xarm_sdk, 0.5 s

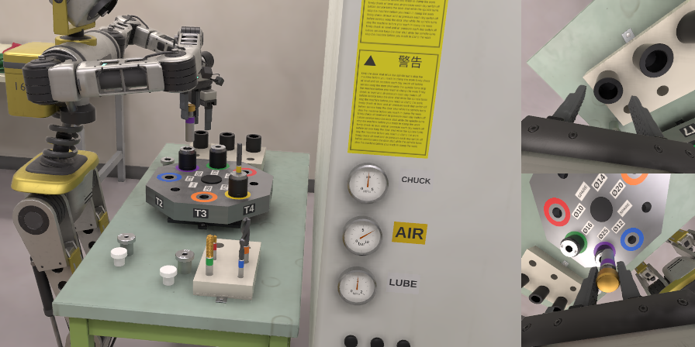R 314 107 256, 0 0 -100, -56 -83 1, 29. L 285 446 126, 0 0 -100, 68 -73 0, 68. Base. Camera 668 -1637 767, -8 93 -36, 99 10 5
right.set_servo_cartesian([314.4, 107.5, 256.4, 179.7, 0.0, -34.4])
right.set_gripper_position(224)
left.set_servo_cartesian([285.2, 446.5, 126.2, 180.0, -0.1, 42.8])
left.set_gripper_position(526)
base.move(0.0, 0.0, 0.0)

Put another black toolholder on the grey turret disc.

right.set_servo_cartesian([303.4, 134.9, 251.7, 179.9, 0.0, -34.3])
right.set_gripper_position(3)
left.set_servo_cartesian([285.1, 446.3, 126.3, 179.9, -0.1, 42.8])
